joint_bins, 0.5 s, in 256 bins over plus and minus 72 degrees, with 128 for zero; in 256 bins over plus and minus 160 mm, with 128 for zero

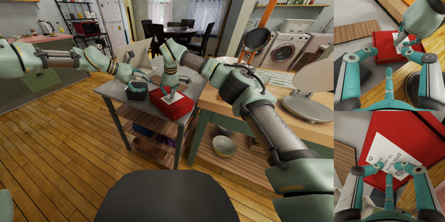R joints 96 5 -81 59 -138 116 64, 639 -18 930, 20 -1 -98, -63 76 -14, 28, tips 0 -23 147, 18 10 145, -20 11 147. L joints 120 36 -130 82 -23 41 -128, 639 110 1006, 32 -75 -58, -59 -64 50, 60, tips 0 38 146, 33 -19 147, -33 -19 147. Torso joints 242. Base. Head 0 42. Camera 108 1 1285, 74 0 -67, 0 -100 0

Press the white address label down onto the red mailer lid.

128 128 128 128 128 128 128 59 128 128 128 130 129 129 128 128 128 128 128 128 128 128 128 128 108 128 128 128 128 128 128 128 128 128 128 128 128 128 128 128
